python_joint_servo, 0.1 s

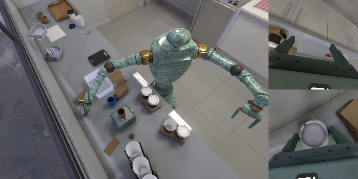R joints 108 85 -124 53 91 -56 70, 362 -844 47, 15 -54 -82, -96 -26 0, 97. L joints 91 46 -65 55 -111 91 115, 670 366 191, 42 -40 -82, 69 72 0, 110. Torso joints 329. Base. Camera 870 -381 1199, -49 1 -87, 11 99 -5
right.servo_j([1.884, 1.483, -2.171, 0.926, 1.593, -0.975, 1.223])
right.gripper.move(0.097)
left.servo_j([1.594, 0.806, -1.131, 0.953, -1.939, 1.589, 2.001])
left.gripper.move(0.110)
torso.move(0.329)
base.move(0.000, 0.000, 0.000)

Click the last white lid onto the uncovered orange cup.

right.servo_j([2.033, 1.584, -2.029, 1.101, 1.501, -1.220, 1.232])
right.gripper.move(0.087)
left.servo_j([1.594, 0.806, -1.131, 0.952, -1.939, 1.589, 2.001])
